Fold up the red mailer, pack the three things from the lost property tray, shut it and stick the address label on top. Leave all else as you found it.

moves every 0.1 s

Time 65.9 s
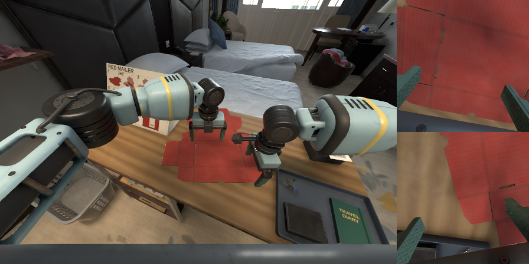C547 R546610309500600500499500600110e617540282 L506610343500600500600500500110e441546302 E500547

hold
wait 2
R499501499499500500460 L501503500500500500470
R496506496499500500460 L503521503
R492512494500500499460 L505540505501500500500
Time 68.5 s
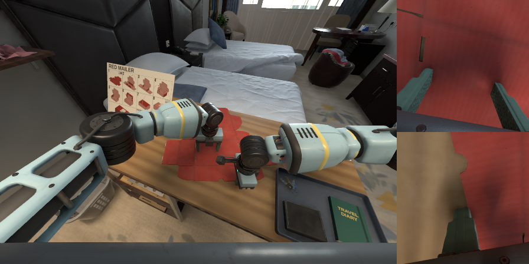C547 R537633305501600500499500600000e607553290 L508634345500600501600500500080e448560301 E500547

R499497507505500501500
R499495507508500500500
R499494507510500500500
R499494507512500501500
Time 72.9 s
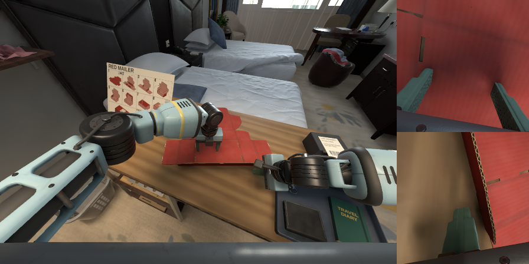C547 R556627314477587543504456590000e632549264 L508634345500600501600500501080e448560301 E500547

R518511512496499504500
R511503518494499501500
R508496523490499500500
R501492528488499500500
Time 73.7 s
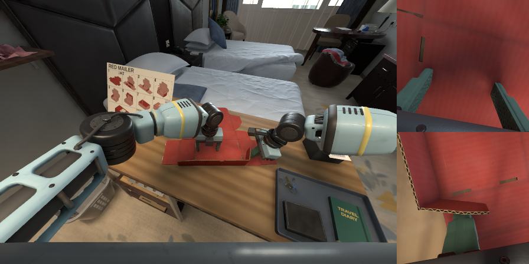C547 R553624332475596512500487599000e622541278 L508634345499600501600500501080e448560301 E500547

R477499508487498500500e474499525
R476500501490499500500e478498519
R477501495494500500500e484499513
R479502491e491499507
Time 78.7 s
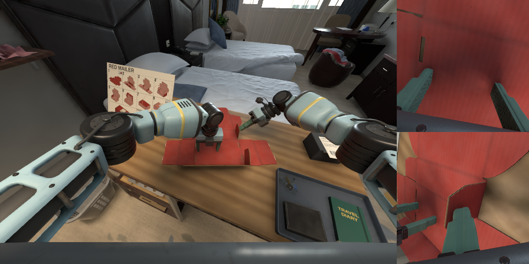C547 R548620368433575499565559547000e594561295 L508634345500600501600500501080e448560301 E500547

R476512502523469483500
R482517502520468479500
R487519501517467477500e477487510
R492518501514468476500e474487510
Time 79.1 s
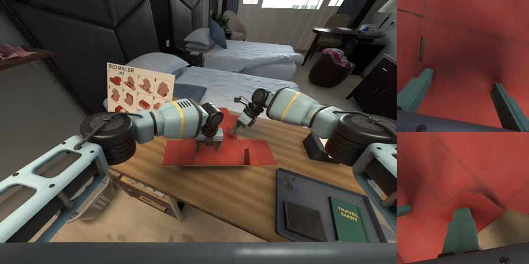C547 R539626368460591498543521588000e586557299 L508634345500600501600500501080e448560301 E500547

R495516502511468476500e471492509
R497513502508470481500e474497507
R499512501504474487500e480500504
R501507502502485494500
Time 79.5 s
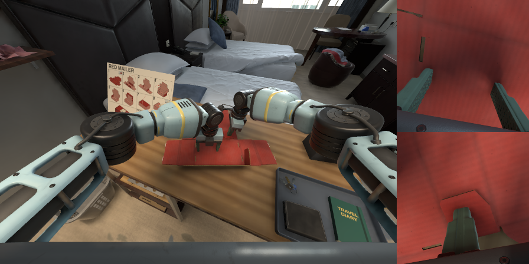C547 R538631368486599500507501600000e575555302 L508634345500600501600500501080e448560301 E500547

R500507501500495498500
hold
hold
hold
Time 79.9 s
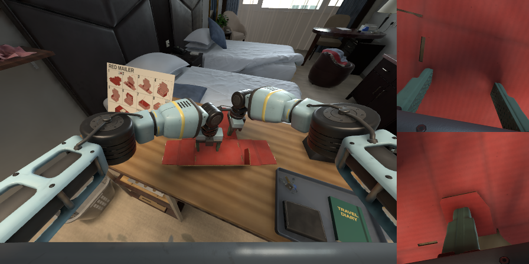C547 R538631369490600500498499600000e574555302 L508634346500600501600500501080e448560301 E500547

R505493501499501499540
R511479501499501498540
R517475502500501496540
R521483502500501495540
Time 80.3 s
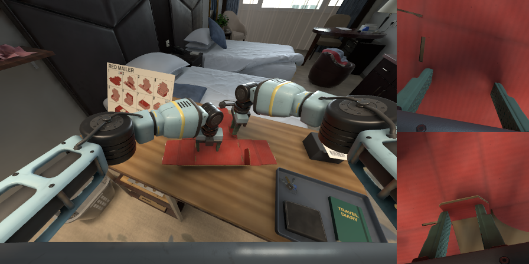C547 R543622368495600500498500600042e578550302 L508634345500600501600500501080e448560301 E500547

R520495501499500495540
R517504499499500495540
R509513496499500497540
R503517495500500499532
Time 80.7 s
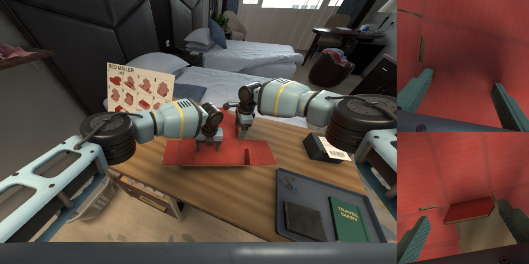C547 R549624367500600500498500600100e581549301 L508634345500600501600500501080e448560301 E500547

R501515492e507502499
R501509491e509496498
R500501493
R500495495
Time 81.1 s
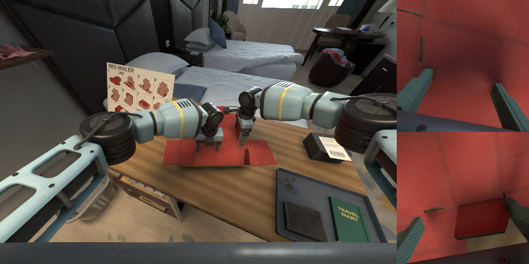C547 R549626363501600501498499600110e585548300 L508634345500600501600500501080e448560301 E500547

R500492493
R500490490
R500488488495500500500
R500487486491500500500
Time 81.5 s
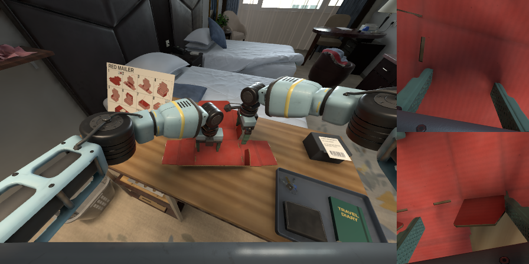C547 R549621361501600500499500600110e588544299 L508634345500600501600500500080e448560301 E500547

R500488484489500500500
R500490481489500500500
R500493479492500500500
R501497479495500500500
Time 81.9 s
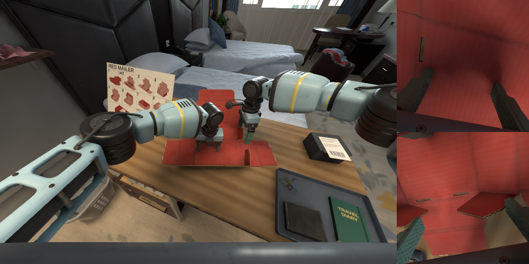C547 R549614353501600491499509600110e591541298 L508634345500600501600500499080e448560301 E500547

R501500478e512493495
R501503478496500500500e511494495
R501506479495500500500
R501508480
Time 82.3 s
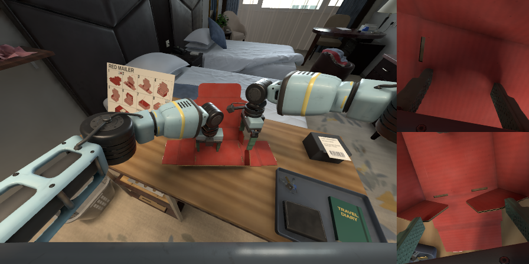C547 R549613345500599489499511599110e596537296 L508634345500600501600500499080e448560301 E500547

R501510482495500500500
R502511485
R502511491497500500500
R502509497499500500496
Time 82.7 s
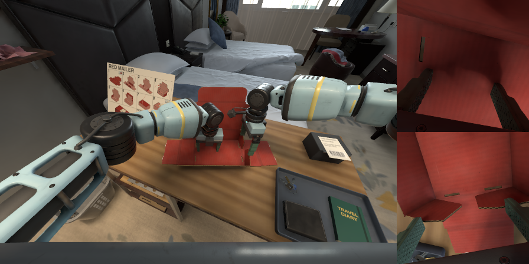C547 R549614340500599489498511599110e600537294 L508634345500600501600500499080e448560301 E500547

R501509500500500500500
R501510502500500500486
R501509504
R500509505499500499490
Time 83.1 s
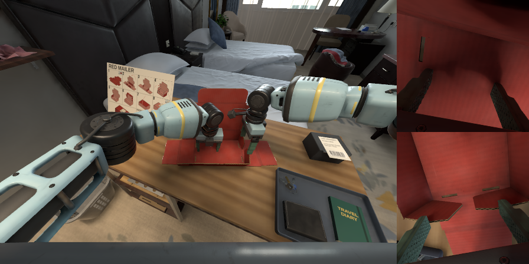C547 R549615341500600492498508600087e601538294 L508634345500600501600500499080e448560301 E500547

R500510506500500499500
R499509506502500500491
R499510506503500501500
R499509505504500501496
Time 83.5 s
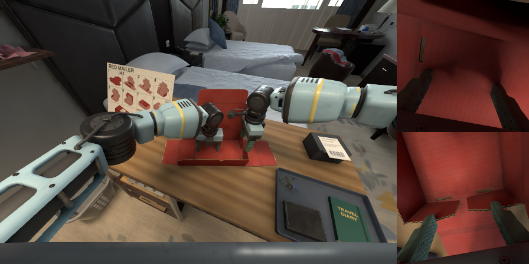C547 R548616343500600498499502600069e601538294 L508634345500600501600500499080e448560301 E500547

R500511505503499500500e499501501
R500511504501499500500e498501501
R500513503500500500500
R501514502
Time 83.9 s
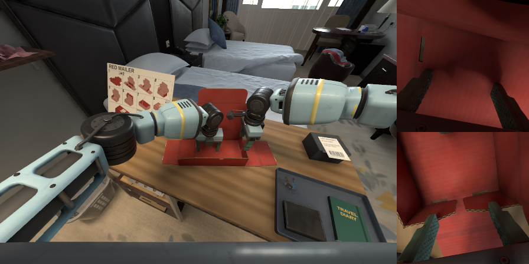C547 R548616344500600502499498600068e601537294 L508634346500600502600500500080e448560302 E500547

hold
hold
R502514501497500500497 L498501500499499499460
R502515501 L494488500499498498460
L482485502501495490460
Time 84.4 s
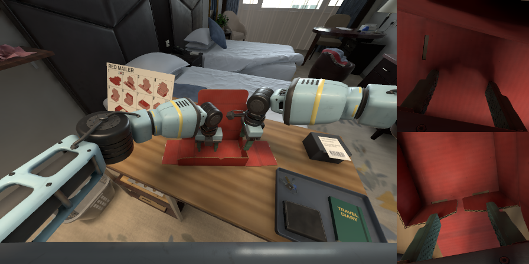C547 R548616343500600502499498600064e601537293 L507632345501600501600499501057e445559302 E500547

L469491502502492483460
L460497501503490478460e417504493
L458496501504490476472e416507483
L458495502503490475500e422513474
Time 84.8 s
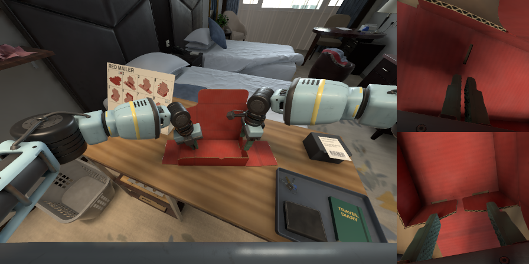C547 R548616343500600502499498600064e602537293 L494628345526596508596474511007e412560299 E500547

L459495504503490475500e430516467
L463496509503490476500e445517466
L469495516503490478500e461516470
L476496525502490482500
